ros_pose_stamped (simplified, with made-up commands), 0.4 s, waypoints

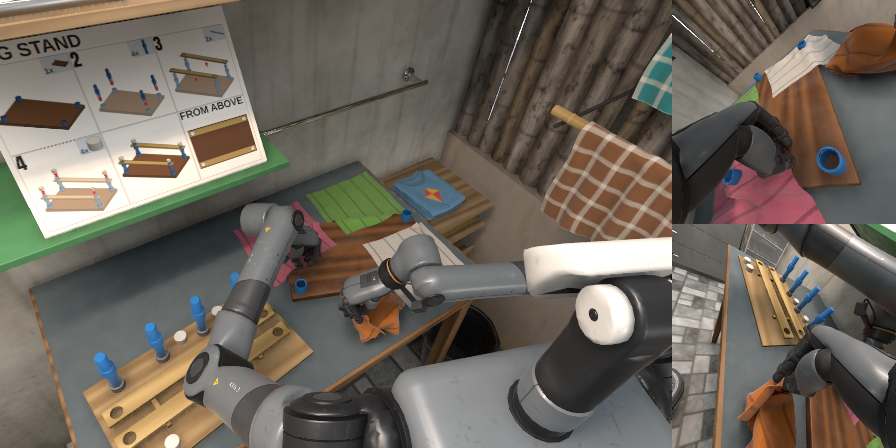R 424 64 894, 0 0 -100, 23 97 0, 0, tips 6 40 123, 23 39 121, 6 55 129, -12 44 120. L 632 142 851, 1 0 -100, -35 94 0, 10, tips 17 -33 124, 25 -60 124, 6 -60 124, -14 -60 121. Base. Camera -78 283 1730, 67 -20 -71, -22 -97 7
right_pose: {position: {x: 0.4235, y: 0.0643, z: 0.8945}, orientation: {x: -0.118, y: -0.993, z: 0.000, w: 0.002}}
right_gripper: {position: 0.0000}
right_thumb: {thumb_x: 0.0060, thumb_y: 0.0398, thumb_z: 0.1227}
right_index: {index_x: 0.0228, index_y: 0.0394, index_z: 0.1206}
right_middle: {middle_x: 0.0056, middle_y: 0.0552, middle_z: 0.1286}
right_ring: {ring_x: -0.0123, ring_y: 0.0440, ring_z: 0.1196}
left_pose: {position: {x: 0.6320, y: 0.1419, z: 0.8506}, orientation: {x: -0.180, y: 0.984, z: 0.000, w: 0.005}}
left_gripper: {position: 0.0105}
left_thumb: {thumb_x: 0.0169, thumb_y: -0.0331, thumb_z: 0.1237}
left_index: {index_x: 0.0247, index_y: -0.0601, index_z: 0.1242}
left_middle: {middle_x: 0.0056, middle_y: -0.0601, middle_z: 0.1244}
left_ring: {ring_x: -0.0138, ring_y: -0.0603, ring_z: 0.1212}
base: {forward: 0.0000, left: 0.0000, turn_left: 0.000}

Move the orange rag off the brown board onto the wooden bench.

right_pose: {position: {x: 0.4072, y: 0.0944, z: 0.8519}, orientation: {x: -0.105, y: -0.994, z: 0.001, w: 0.000}}
right_thumb: {thumb_x: 0.0202, thumb_y: 0.0706, thumb_z: 0.1091}
right_index: {index_x: 0.0227, index_y: 0.0313, index_z: 0.1165}
right_middle: {middle_x: 0.0056, middle_y: 0.0377, middle_z: 0.1192}
right_ring: {ring_x: -0.0118, ring_y: 0.0430, ring_z: 0.1191}
left_pose: {position: {x: 0.6319, y: 0.1417, z: 0.8506}, orientation: {x: -0.180, y: 0.984, z: -0.001, w: 0.005}}
left_gripper: {position: 0.0107}
left_thumb: {thumb_x: 0.0168, thumb_y: -0.0331, thumb_z: 0.1236}
left_index: {index_x: 0.0248, index_y: -0.0595, index_z: 0.1249}
left_middle: {middle_x: 0.0056, middle_y: -0.0603, middle_z: 0.1243}
left_ring: {ring_x: -0.0133, ring_y: -0.0604, ring_z: 0.1212}
base: {forward: 0.0001, left: 0.0000, turn_left: -0.001}
